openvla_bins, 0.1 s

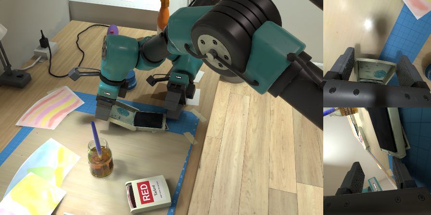R 29 9 969, -30 87 -40, 13 45 88, 56. L -164 -7 958, -30 71 64, 8 -65 76, 81. Camera 1434, 1 -76 -65

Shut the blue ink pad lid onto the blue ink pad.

128 128 128 128 128 128 152 134 124 124 127 132 124 215
